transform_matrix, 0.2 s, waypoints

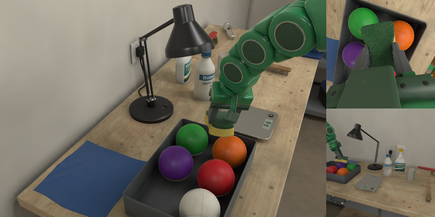R 484 -55 190, 24 -25 -94, -87 -48 -10, 45. Camera 302 620 703, 38 -72 -58, -89 -46 -1
matrix: 0.429 -0.870 0.242 0.484 -0.839 -0.483 -0.249 -0.055 0.334 -0.096 -0.938 0.190; gripper: 0.045

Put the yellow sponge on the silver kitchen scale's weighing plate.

matrix: 0.370 -0.908 0.199 0.456 -0.867 -0.414 -0.278 -0.104 0.335 -0.070 -0.940 0.186; gripper: 0.043
